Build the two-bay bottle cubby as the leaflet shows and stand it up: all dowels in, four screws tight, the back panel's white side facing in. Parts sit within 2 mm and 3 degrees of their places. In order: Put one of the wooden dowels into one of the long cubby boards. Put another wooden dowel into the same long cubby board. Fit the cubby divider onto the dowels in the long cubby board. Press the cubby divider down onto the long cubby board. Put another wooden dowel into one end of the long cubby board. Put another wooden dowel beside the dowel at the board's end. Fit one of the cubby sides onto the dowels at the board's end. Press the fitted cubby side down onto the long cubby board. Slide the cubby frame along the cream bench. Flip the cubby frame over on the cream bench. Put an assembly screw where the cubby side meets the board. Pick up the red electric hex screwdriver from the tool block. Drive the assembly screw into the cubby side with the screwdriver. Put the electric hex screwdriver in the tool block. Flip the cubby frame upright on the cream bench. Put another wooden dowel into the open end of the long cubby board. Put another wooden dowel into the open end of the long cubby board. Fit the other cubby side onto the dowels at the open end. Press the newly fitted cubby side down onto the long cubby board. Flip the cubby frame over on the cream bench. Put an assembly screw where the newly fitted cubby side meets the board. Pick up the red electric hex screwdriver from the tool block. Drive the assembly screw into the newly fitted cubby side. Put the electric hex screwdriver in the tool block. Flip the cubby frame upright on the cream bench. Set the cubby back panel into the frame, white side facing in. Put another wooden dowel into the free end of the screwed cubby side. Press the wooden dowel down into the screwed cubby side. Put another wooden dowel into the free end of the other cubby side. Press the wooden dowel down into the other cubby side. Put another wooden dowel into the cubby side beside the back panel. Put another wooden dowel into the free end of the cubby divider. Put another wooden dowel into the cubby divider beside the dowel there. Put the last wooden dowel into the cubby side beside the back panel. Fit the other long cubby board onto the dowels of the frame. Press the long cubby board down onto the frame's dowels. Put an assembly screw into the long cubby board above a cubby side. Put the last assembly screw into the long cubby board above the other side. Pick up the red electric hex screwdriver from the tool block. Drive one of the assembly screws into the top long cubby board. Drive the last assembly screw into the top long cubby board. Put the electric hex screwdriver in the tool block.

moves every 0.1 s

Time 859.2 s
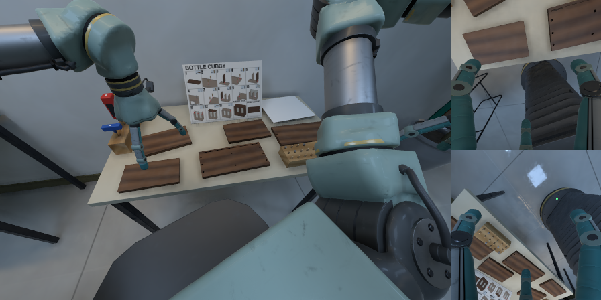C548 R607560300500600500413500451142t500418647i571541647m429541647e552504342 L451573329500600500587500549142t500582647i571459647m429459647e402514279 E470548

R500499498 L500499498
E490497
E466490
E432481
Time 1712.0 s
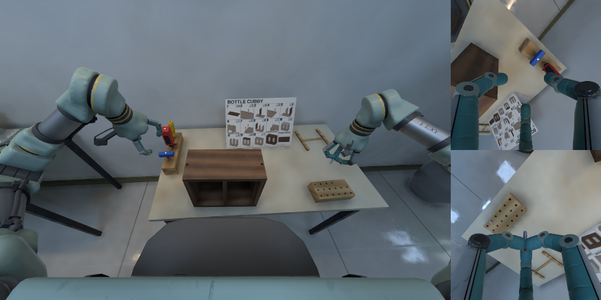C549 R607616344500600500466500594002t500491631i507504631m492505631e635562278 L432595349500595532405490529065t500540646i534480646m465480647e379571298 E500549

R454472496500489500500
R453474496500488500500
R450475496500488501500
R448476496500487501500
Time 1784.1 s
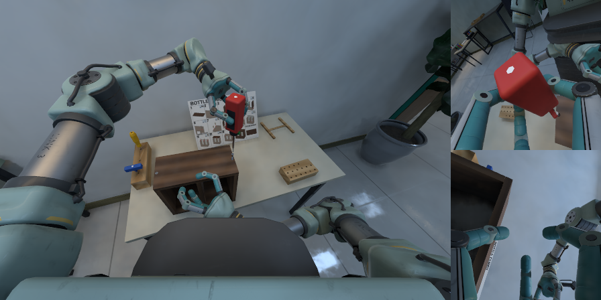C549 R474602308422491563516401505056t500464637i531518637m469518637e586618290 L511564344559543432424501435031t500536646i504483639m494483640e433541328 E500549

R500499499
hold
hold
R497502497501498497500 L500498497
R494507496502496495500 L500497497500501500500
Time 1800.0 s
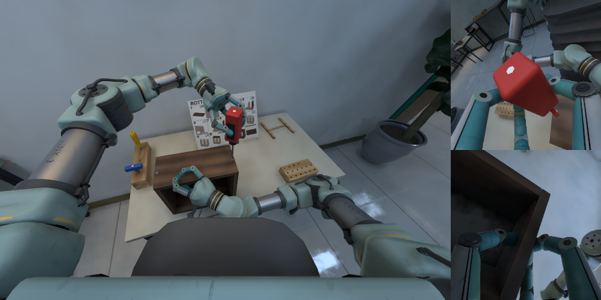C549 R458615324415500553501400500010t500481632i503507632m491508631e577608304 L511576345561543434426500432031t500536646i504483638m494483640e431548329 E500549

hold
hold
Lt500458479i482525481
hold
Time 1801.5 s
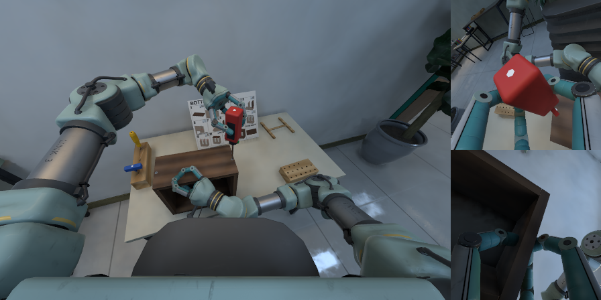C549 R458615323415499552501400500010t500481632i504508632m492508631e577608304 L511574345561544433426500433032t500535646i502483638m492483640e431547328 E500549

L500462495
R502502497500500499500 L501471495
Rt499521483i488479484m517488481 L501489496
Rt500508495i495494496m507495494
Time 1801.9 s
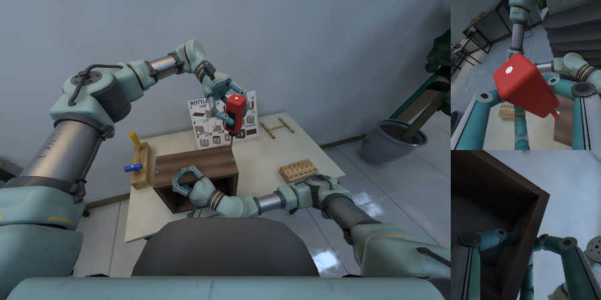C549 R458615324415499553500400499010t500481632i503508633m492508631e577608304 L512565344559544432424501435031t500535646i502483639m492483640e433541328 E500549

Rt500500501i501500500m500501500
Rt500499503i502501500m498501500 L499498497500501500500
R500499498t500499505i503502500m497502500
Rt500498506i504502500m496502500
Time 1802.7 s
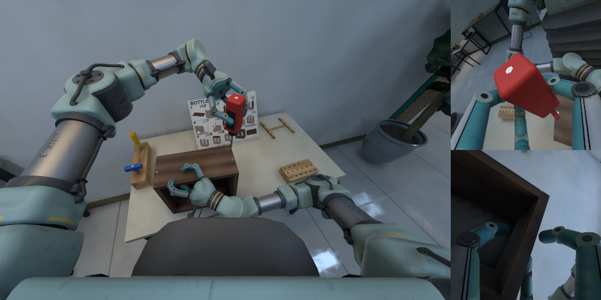C549 R458615323415500553500400500055t500459646i527518636m472518636e577608304 L511565344558543431423501436031t500535646i502483639m492483640e434541328 E500549

Rt500500499
Rt500503497
Rt500502496 L500498497500499500500
Rt500505493i500499500
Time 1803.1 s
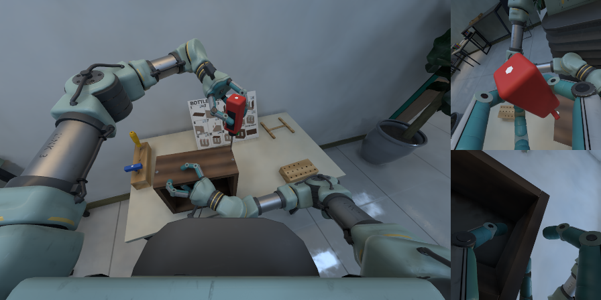C549 R458615323415500553500400500059t500460644i531519637m469518637e577608304 L511565344558543431423501436031t500535646i502483639m492483640e434541328 E500549

Rt500504493
hold
Rt500501498
hold
hold
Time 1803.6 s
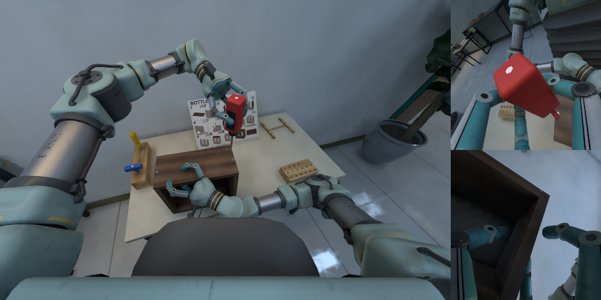C549 R458615323415500553500400500056t500464637i531518637m469518637e577608304 L512565344559543432424501435031t500535646i502483639m492483640e433541328 E500549

R503499486 L499485498501501501500
R505499474 L497473499503501501500
R508499465e504511488 L493464501506503501500
R508498465 L489466502510505502500
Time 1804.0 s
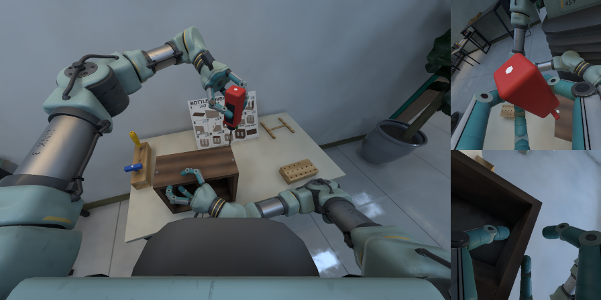C549 R460615316415500553500400500056t500464637i531518637m469518637e578611301 L510558345557546432423503437031t500535646i502483639m492483640e434537328 E500549

R506499474 L483478504514507503500
L478492507517509504500
L473507508518511504500
L470516509518513504500
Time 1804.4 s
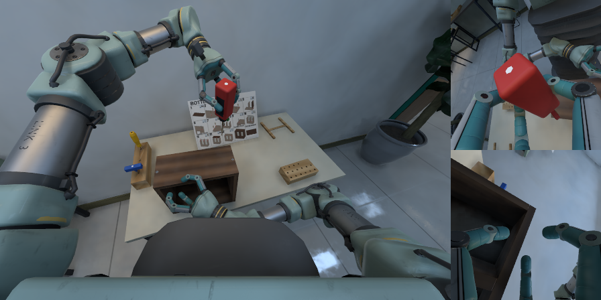C549 R461615312415500553500400500056t500464637i531518637m469518637e578613299 L503556348549560436417510446031t500535646i502483639m492483640e436529327 E500549

L469521509517513504500
L468523508516514505500i483525480
L469524506515514505500
L469525506514515506500
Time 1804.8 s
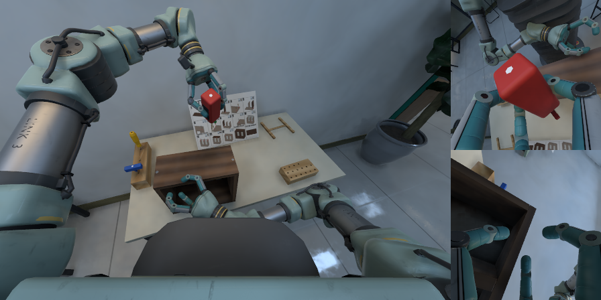C549 R461615312415500553500400500056t500464637i531518637m469518637e578613299 L493564351537572441409515461031t500535646i502483639m492483640e434527326 E500549

L468526506513515506500
L466527506513516506500
L464528507512517506500
L462528507512518506500
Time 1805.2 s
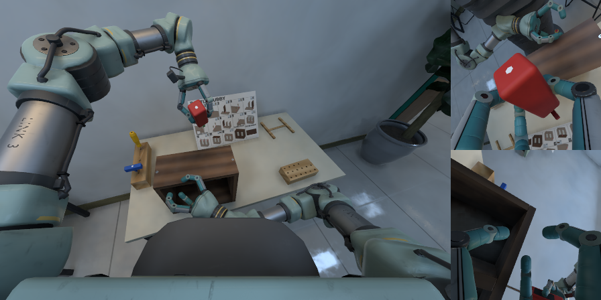C549 R461615312415500553500400500056t500464637i531518637m469518637e578613299 L482574354523582447403514479031t500535646i502483639m492483640e432526325 E500549

L462527507510517507500
L463525506509517507500
L464524506508517507500
L463524506507518507500
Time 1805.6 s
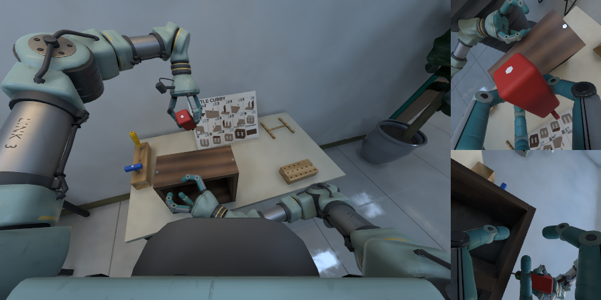C549 R461615312415500553500400500056t500464637i531518637m469518637e578613299 L470583357508588452400508499031t500535646i502483639m492483640e429526325 E500549

L461524506507519508500
L459524507506520508500
L459523506505520508500
L460521506504520508500
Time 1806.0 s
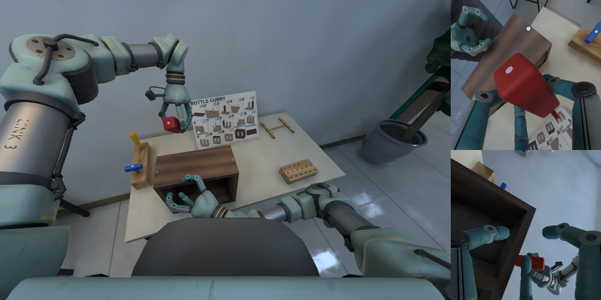C549 R461615312415500553500400500056t500464637i531518637m469518637e578613299 L457591360491590458402500520031t500535646i502483639m492483641e427526324 E500549

L461520505503519508500
L460519506502520509500
L459518506501520509500
L458518506500521510500
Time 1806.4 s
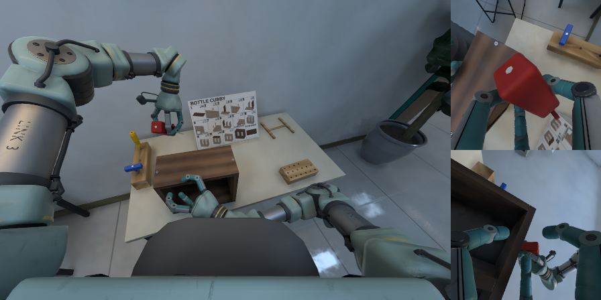C549 R461615312415500553500400500056t500464637i531518637m469518637e578613299 L444598363474589464409490541031t500535646i502483639m492483641e425527324 E500549

L459516506500521510500
L461515505499520510500
L461514505498520510500e495513502
L461513505497520510500e493516502
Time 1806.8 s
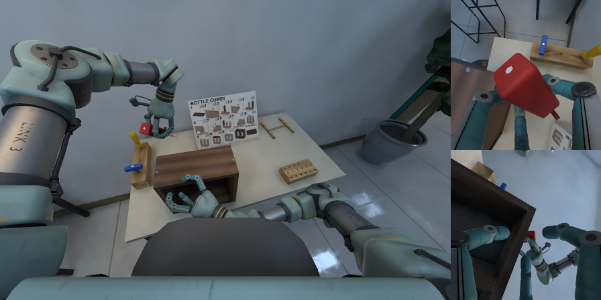C549 R461615312415500553500400500056t500464637i531518637m469518637e578613299 L430603366458585470422482560031t500535646i502483639m492483641e423529324 E500549

L460513506496521510500e492518502
L460512506495521511500e494515501
L461511506494521511500e495516502
L462510505493520511500e495515501
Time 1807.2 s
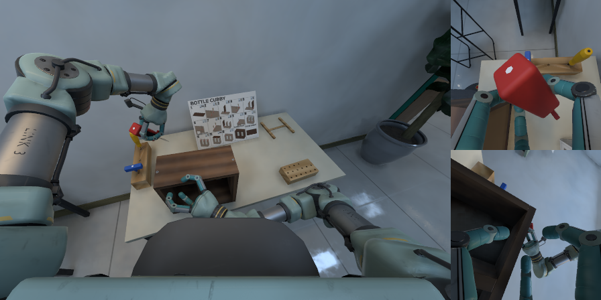C549 R461615312415500553500400500056t500464637i531518637m469518637e579613299 L417607368442578476440478577031t500535646i502483639m492483641e420533324 E500549

L463509505493519511500i482524479
L464508505492519512500
L465507505491519512500
L467507505490519512500e499515502
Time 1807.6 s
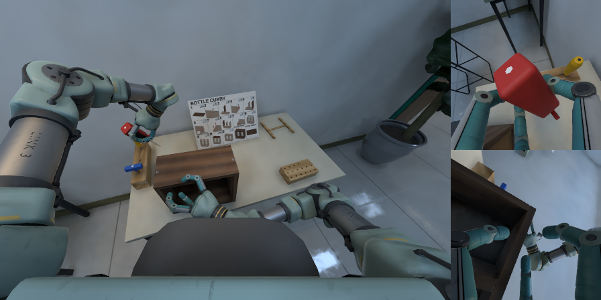C549 R461615312415500553500400500056t500464637i531518637m469518637e579613299 L405610371429568483460480589031t500535646i502483639m492483641e419536324 E500549

L468506505490518512500e498516502
L468506505490517513500
L469505505489517513500
L470506505488516513500
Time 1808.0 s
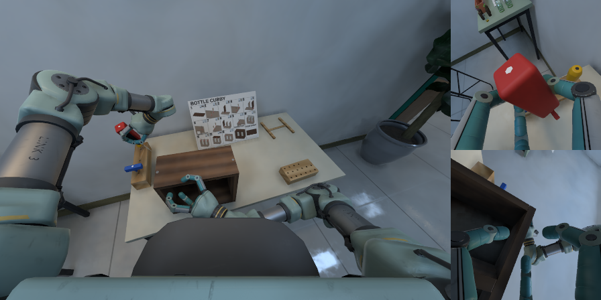C549 R461615312415500553500400500056t500464637i531518637m469518637e579613299 L394613373418556490480487597031t500535646i502483639m492483641e418541324 E500549

L473505505488516512500
L475506505488515512500
L478507504489514511500
L481508504490512511500
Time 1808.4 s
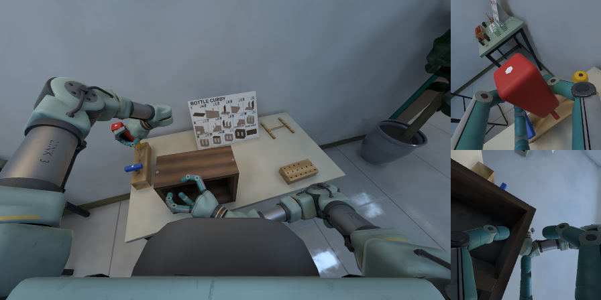C549 R461616312415500553500400500056t500464637i531518637m469518637e579613299 L386615375410544497496498600031t500535646i502483639m492483641e418544325 E500549

L487505502493508508500
hold
L498499499
hold
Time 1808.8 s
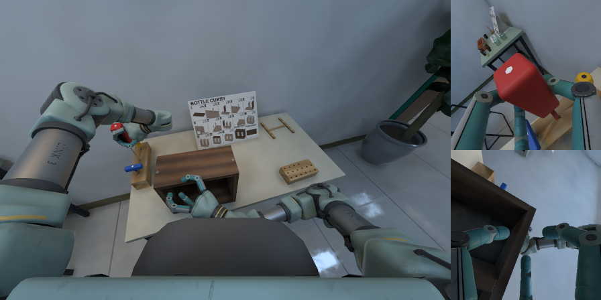C549 R461616312415500553500400500056t500464637i531518637m469518637e579613299 L383617376408539500502503600031t500535646i502483639m492483641e419547325 E500549

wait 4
R502498498 L502497499
hold
hold
hold
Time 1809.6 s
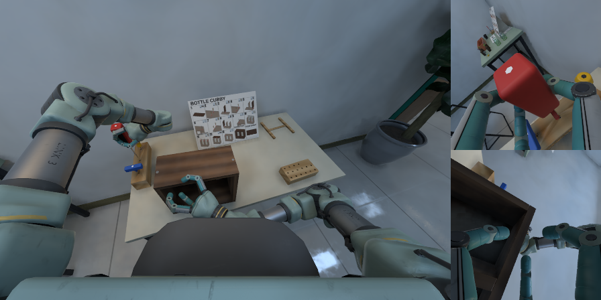C549 R461615311415500553500400500056t500464637i531518637m469518637e579613299 L383617376408539500502503600031t500535646i502483639m492483641e419547325 E500549

hold
L502503498
L503510497500500499500
L503515497
L502516497
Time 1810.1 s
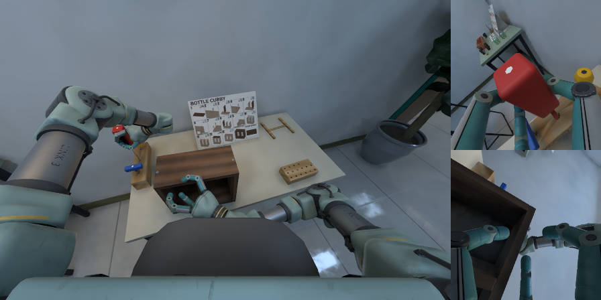C549 R461615311415500553500400500056t500464637i531518637m469518637e579613299 L384620376408540500502503600031t500535646i502483639m492483641e419549326 E500549

L502515498
L501516498
L502520499
L502525499
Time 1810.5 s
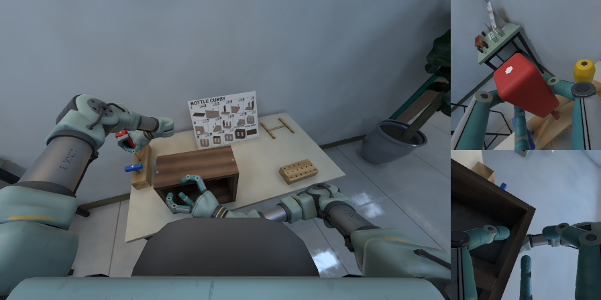C549 R461615311415500553500400500056t500464637i531518637m469518637e579613299 L384627376408540500501503600031t500535646i502483639m492483641e420554326 E500549

L502529499
L501529498
L501524498
L501518498
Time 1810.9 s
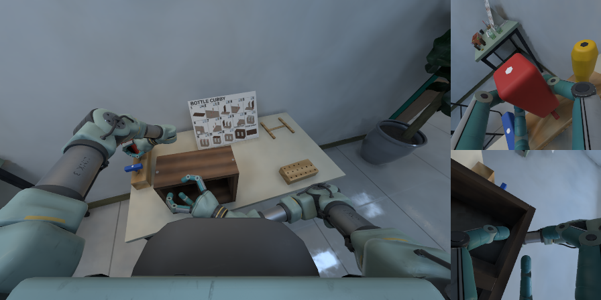C549 R461615311415500553500400500056t500464637i531518637m469518637e579613299 L384636376408540500501504600031t500535646i502483639m492483641e423563326 E500549

hold
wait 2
L501498498
R501499499
hold
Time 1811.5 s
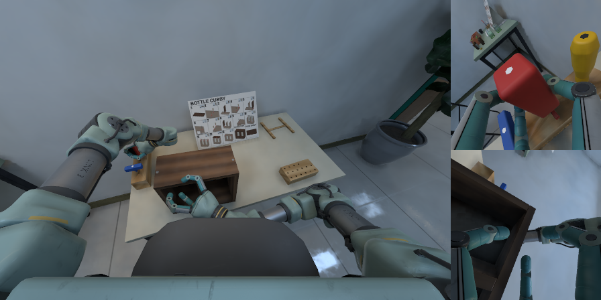C549 R461615311415500553500400500056t500464637i531518637m469518637e579613299 L384638376408540500502503600031t500535646i502483639m492483641e424566325 E500549

Lt500468486i483516484m521518483
Lt500489497i495507496m507508496
Lt500501500i501500500m499500500
Lt500503500i502500500m498500500
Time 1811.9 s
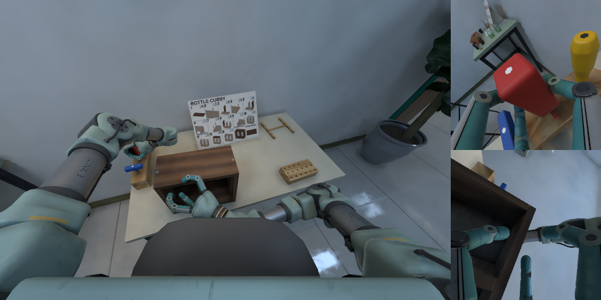C549 R461615312415500553500400500056t500464637i531518637m469518637e579613299 L384638376408540500502503600035t500537646i503481639m491482641e424566325 E500549

L501497499t500503500i503499500m498499500
Lt500503500i503499501m498498500
Lt500512500i525492505m482493503
Lt500520500i538489507m470492505
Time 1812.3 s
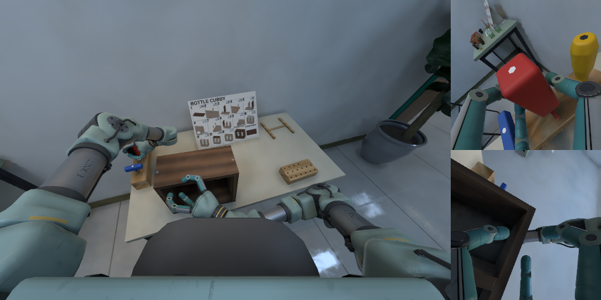C549 R461615312415500553500400500056t500464637i531518637m469518637e579613299 L384638376408540500502503600052t500545647i516478643m481478643e424566326 E500549

Lt500515500i533491505m471494504
Lt500505500i521498502m481497502
Lt500497500m491499500
Lt500496500i504502500m495499500
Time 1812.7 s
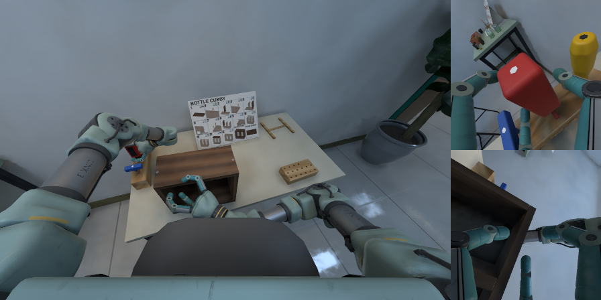C549 R461615312415500553500400500056t500464637i531518637m469518637e579613299 L384638376408540500502503600087t500554647i543474646m457474646e424566325 E500549

hold
Li502500500m498500500
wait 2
R507493494500494500500 L511493498
R515487490500488500500 L522487498
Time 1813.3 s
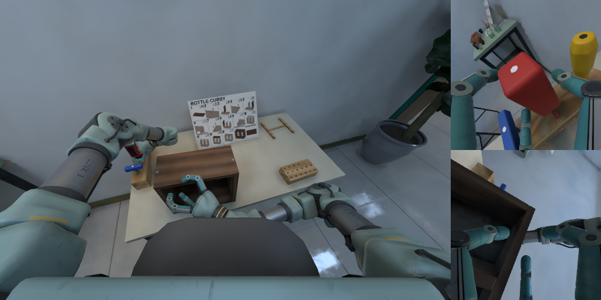C549 R462615311414500551500400500056t500464637i531518637m469518637e579613299 L385638376408540500502503600088t500553647i545474646m455474646e424566326 E500549

R523478491500482500500 L535479499
R528472496500478500500e545446522 L541470499
R530467501500475501500e549441519 L535458499
R531466504500475500500e550446509 L522447499
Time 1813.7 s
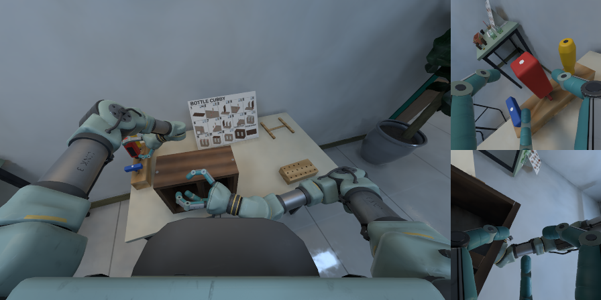C549 R470606309404499529501400500056t500464637i531518637m469518637e591599305 L396629376408540501502503600088t500553647i545474646m455474646e428558327 E500549

R530471505500478500500e546463495 L510447498
R528476506500482500500 L503454497
R526481506500485500500 L500461497
R527484508500487499500 L499464498
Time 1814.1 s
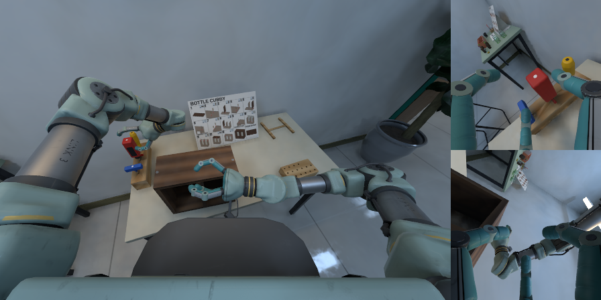C549 R478599311400499510501400500056t500464637i531518637m469518637e605590301 L397615376408540501502503600088t500553647i545474646m455474646e427545328 E500549

R533485512501489498500 L499460499
R542484516501489499500 L500455499
R550483518500488500500 L500449499
R557481521500487501500 L500443498
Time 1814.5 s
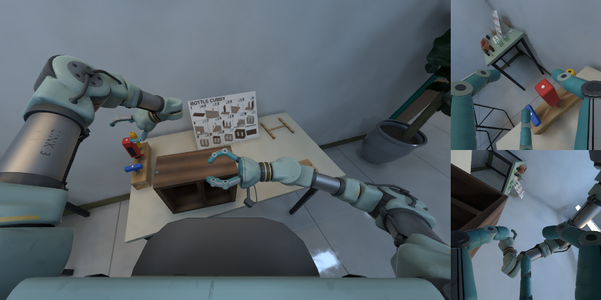C549 R491595316400501498499400500056t500464637i531518637m469518637e612599288 L397601376408540500502503600088t500553647i545474646m455474646e426535326 E500549

R562479523500487501500 L499442498
R566478526500487501500 L499448498
R567477526500487501500 L499460499
R567477527500487501500 L500476499
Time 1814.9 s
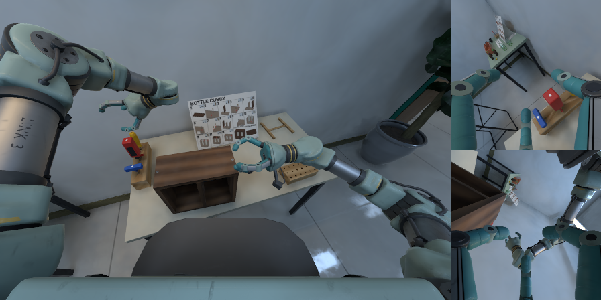C549 R512589324401501484499400500056t500464637i531518637m469518637e619595283 L397586376408540500502503600088t500553647i545474646m455474646e424523323 E500549

R566477527500487501500 L500488499
R566478527500488501500
R561479526500488501500
R553482522500490501500
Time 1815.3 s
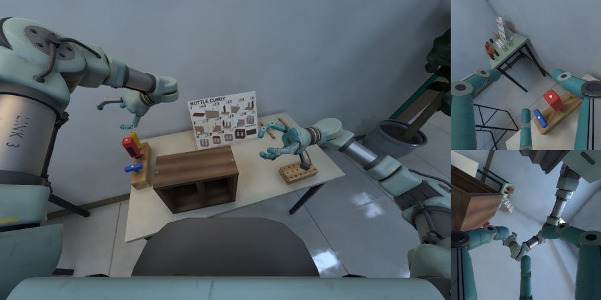C549 R533583331404500472500400500056t500464637i531518637m469518637e622587285 L397584376408540500502503600088t500553647i545474646m455474646e424521322 E500549

R539486516500492500500
R523490509500495500500
hold
R502497500
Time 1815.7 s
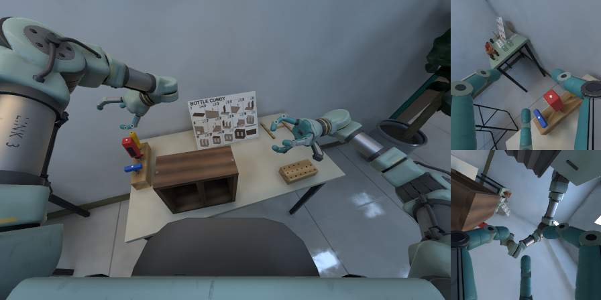C549 R541581335406500466500400500056t500464637i531518637m469518637e622583288 L397584376408540500502503600088t500553647i545474646m455474646e424521322 E500549

hold
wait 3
R498499499 L498499499
R497499498 L497500499
hold
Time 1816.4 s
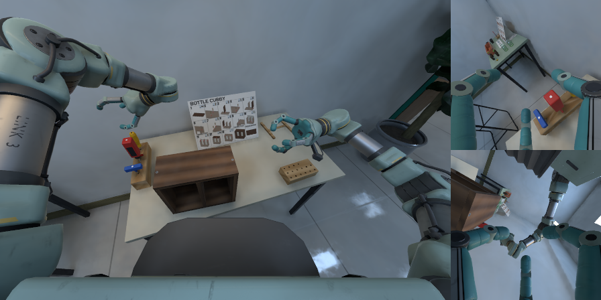C549 R541581335406500466500400500056t500464637i531518637m469518637e622583289 L397584376408540500502503600088t500553647i545474646m455474646e424521322 E500549

hold
hold
R499498499
hold
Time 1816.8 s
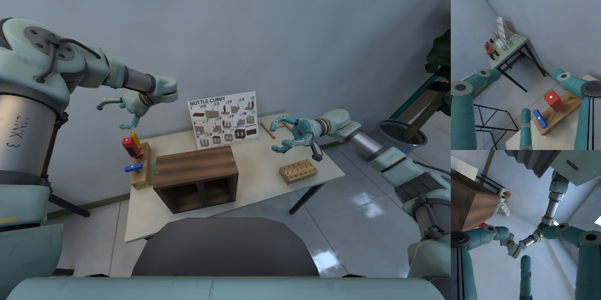C549 R540581335406500466500400500056t500464637i531518637m469518637e622583289 L397584376408540500502503600088t500553647i545474646m455474646e424522322 E500549

hold
hold
hold
hold
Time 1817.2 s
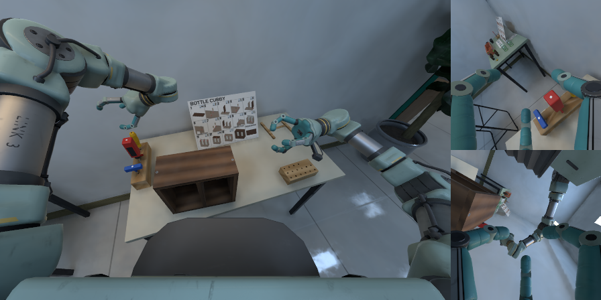C549 R540581335406500466500400500056t500464637i531518637m469518637e622583289 L397584376408540500502503600088t500553647i545474646m455474646e424522322 E500549

done
